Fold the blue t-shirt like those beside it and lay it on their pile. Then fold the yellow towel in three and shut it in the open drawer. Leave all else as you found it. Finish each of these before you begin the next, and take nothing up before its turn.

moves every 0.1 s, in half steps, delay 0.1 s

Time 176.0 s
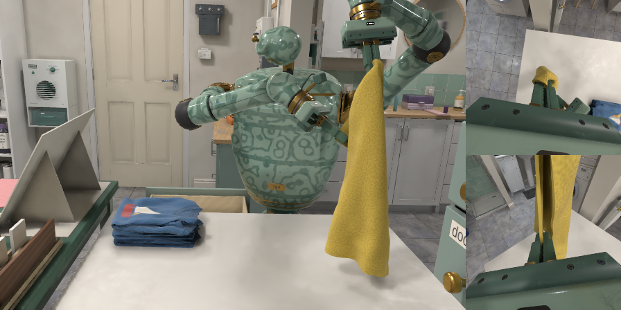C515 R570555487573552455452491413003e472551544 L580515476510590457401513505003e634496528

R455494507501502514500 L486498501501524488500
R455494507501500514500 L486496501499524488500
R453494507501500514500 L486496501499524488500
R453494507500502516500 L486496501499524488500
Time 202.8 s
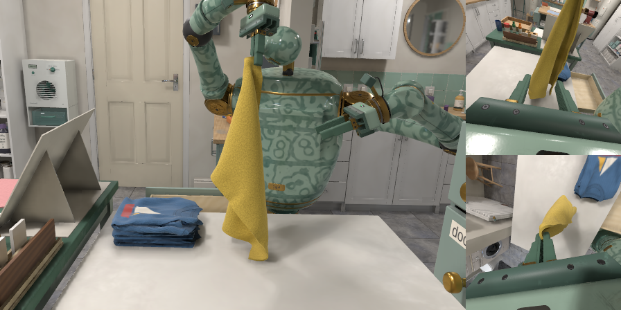C515 R515513498499594465455531584003e475491569 L555550488409541500500500600050e660558523

hold
hold
hold
hold
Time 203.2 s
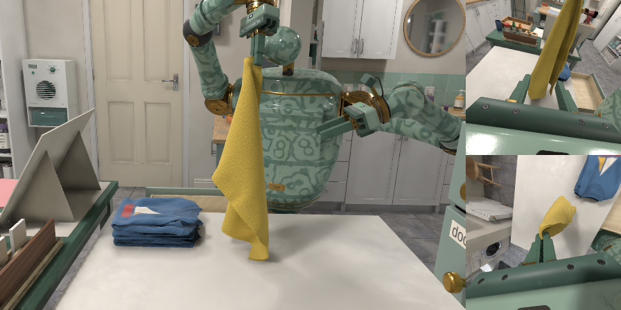C515 R515513498499594465455531584003e475491569 L555550488409541500500500600050e660558523

hold
R500500500500502500500 L496500504
L493502507500498500497
R500498498500504500500 L487506511500496500500
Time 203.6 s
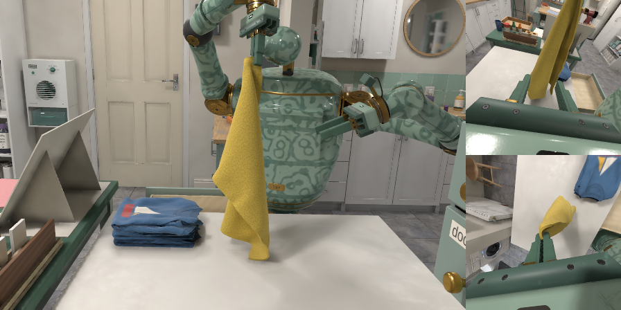C515 R515513498498594465455531584003e475491569 L554550489409541500500500600047e660558523

R498498498500506500500 L485510512500494502500
R498498496498506500500 L480512516500492502500
R498498496498506500500 L478512518500490502495
R498498496500506500500 L476512520500490500500
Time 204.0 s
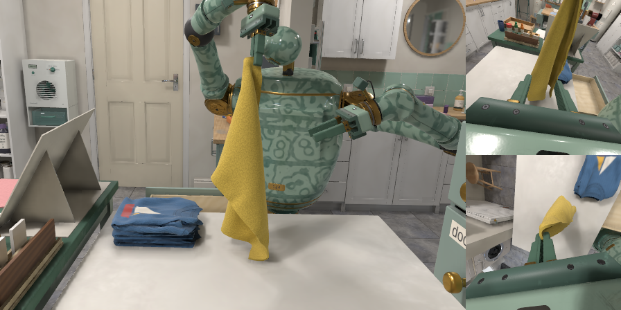C515 R515513497497594465458531585003e476491568 L551552491408540495495500600042e660559524

R498498496500506500500 L476514520500490500500
R496498496500506500500 L478514518500490502500
R496498496500506500500 L478512518500490502495
R498500496500506500500 L476512520500490502500
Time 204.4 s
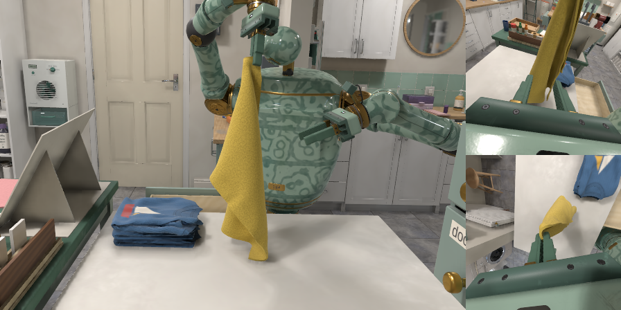C515 R514513495496594465462531587003e477491568 L546556495409539489488500599037e660559523

R498500496498508500500 L476512520500492502500
R497498494498508500500 L476514518500492500500
R497498494500506500500 L478514518500490500495
R498498496500506500500 L478514518500490500500
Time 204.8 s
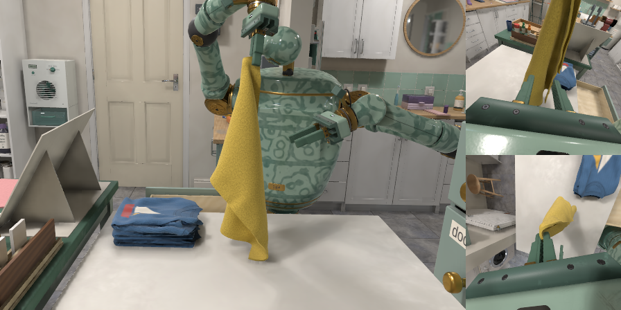C515 R514513494494594465466531589003e479491567 L540559498409539483481500598032e658560522

R498498496500506500500 L478514518500490500500
R498498496500506500500 L476512520500490502500
R498500496500506500500 L476512520498490502496
R498500496498506500500 L478514520500490502500
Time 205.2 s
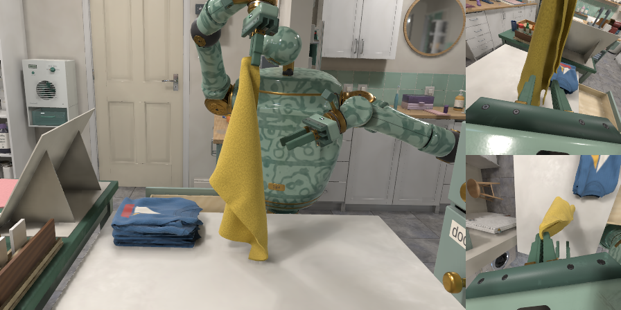C515 R513513493493594466470530590003e481491567 L535561502411538476474500597028e654563519

R498498496498506500500 L478514518500490500497
R498498496500506500500 L476514518500490500500
R496498496500508500500 L476512518500492500500
R496500496 L480512516500492502500
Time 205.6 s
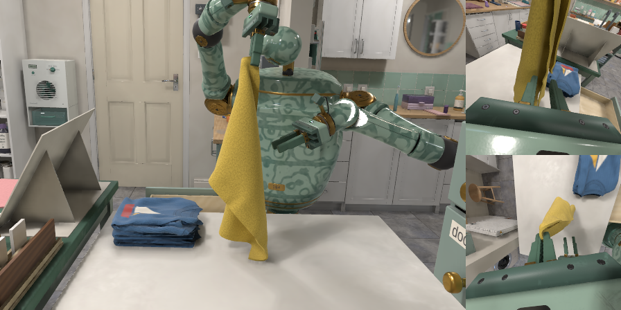C515 R513513492491594466474531591003e482491566 L530565505412537470467500595025e648567516

R498498496500504500500 L482510516500492502497
R500498498500504500500 L487508513498494500500
L491504507500496500500
R500498500
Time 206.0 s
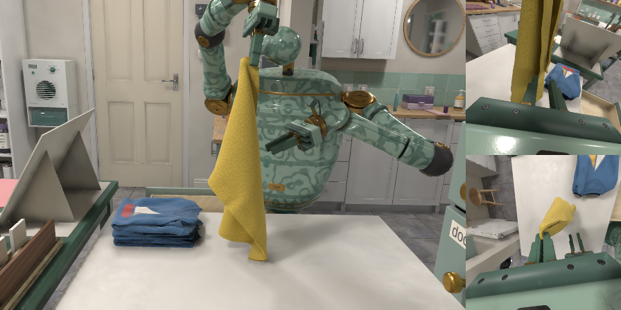C515 R512514491490594467477531592003e484492565 L527567508414536465463500593022e642571514

L500500504
hold
hold
hold
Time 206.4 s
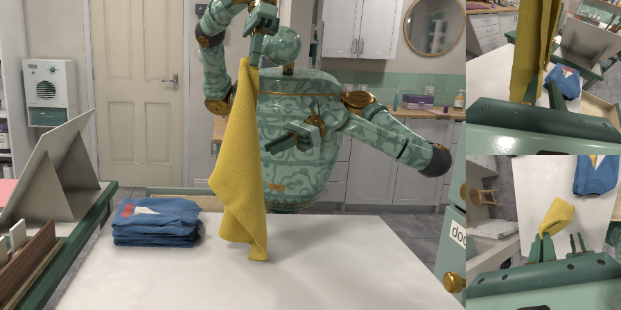C515 R512513490490594466477531592003e484492565 L527567508414536465462499593022e641572514

hold
hold
hold
hold
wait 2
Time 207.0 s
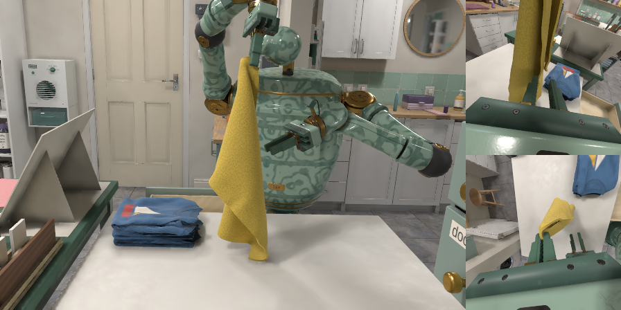C515 R512513490490594466477531592003e484492565 L527567508414536465462499593022e641572514

hold
hold
hold
hold
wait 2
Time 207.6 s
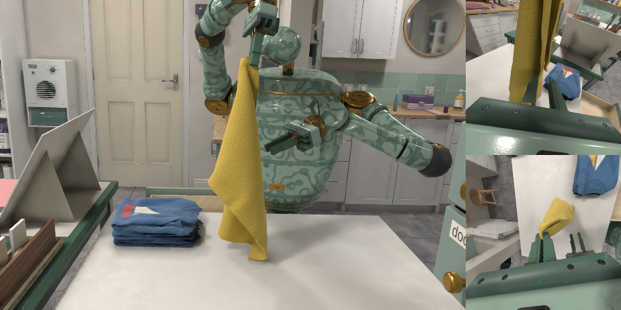C515 R512513490490594466477531592003e484492565 L527567508414536465462499593022e641572514

hold
hold
hold
hold
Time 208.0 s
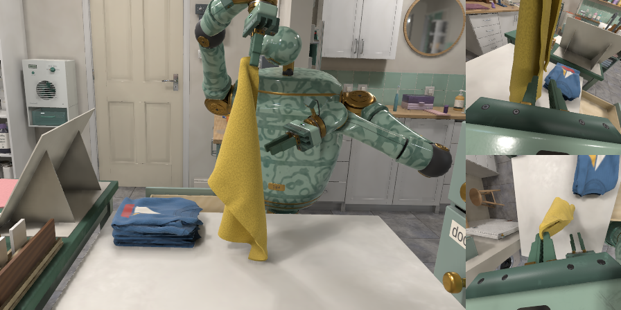C515 R512513490490594466477531592003e484492565 L527567508414536465462499593022e641572514

hold
hold
hold
hold
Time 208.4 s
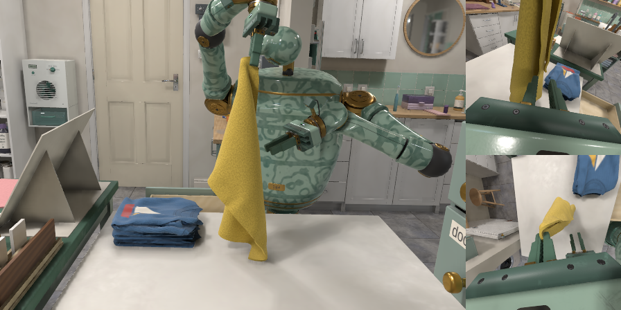C515 R512513490490594466477531592003e484492565 L527567508414536465462499593022e641572514

hold
hold
hold
hold
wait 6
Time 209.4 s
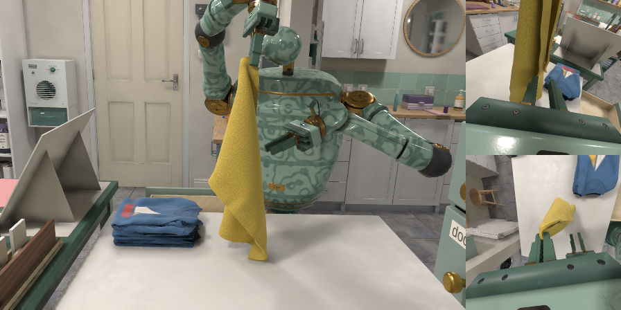C515 R512513490490594466477531592003e484492565 L527567508414536465462499593022e641572514

hold
hold
hold
hold
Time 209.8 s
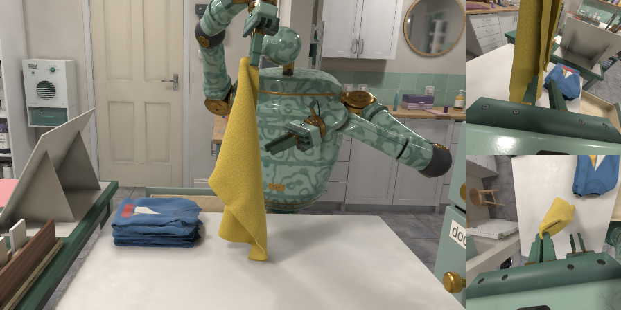C515 R512513490490594466477531592003e484492565 L527567508414536465462499593022e641572514

hold
hold
hold
hold
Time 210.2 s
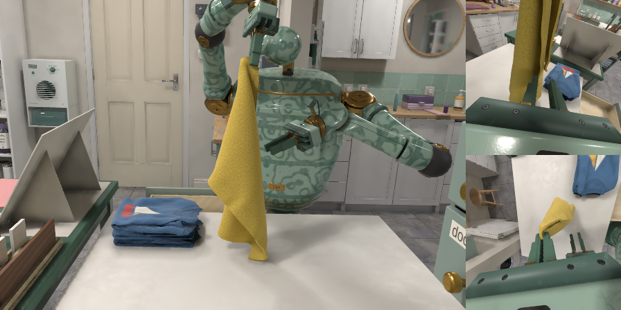C515 R512513490490594466477531592003e484492565 L527567508414536465462499593022e641572514

L496500502
L492500501
L488502503
L485502505
L481502504
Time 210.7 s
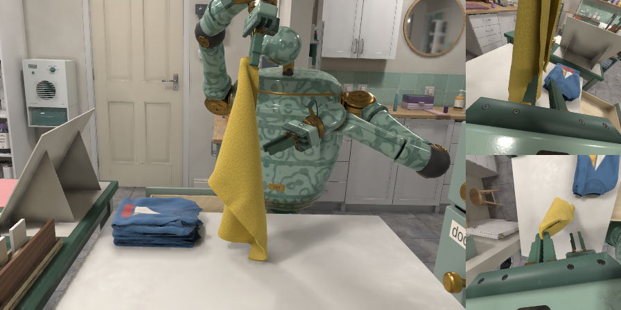C515 R512513490490594466477531592003e484492565 L525567508414536465462499593022e639573513

L477504504
L477504504e473502491
L477504504e475502491
L478504502e475504493
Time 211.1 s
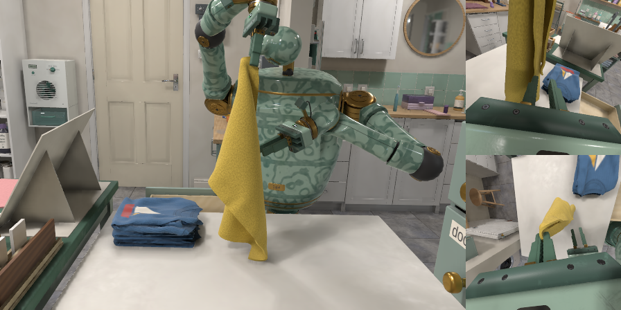C515 R512513490490594466477531592003e484492565 L520568509414536465462500593022e632574511

L478506500
L478506498
L478506496
L481506494
